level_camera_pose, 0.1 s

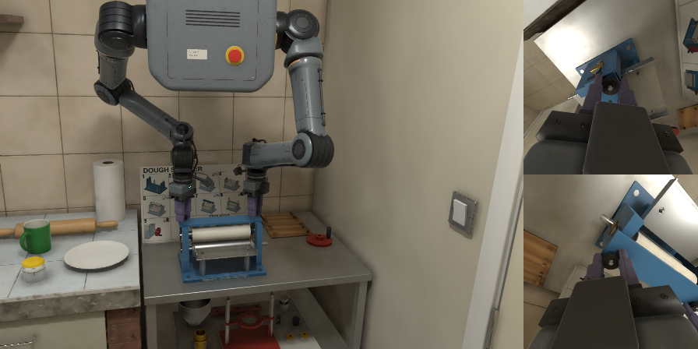R -2 591 1515, 0 100 0, -50 0 -86, 28. L -243 590 1450, 0 100 0, 39 0 92, 29. Base. Camera 761, 1 29 96, 100 -4 0
R500648629500600500450500414028 L439648612500600500539500592029 B500500500

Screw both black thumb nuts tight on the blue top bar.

R500648629500600500449500414043 L440648613500600500539500592043
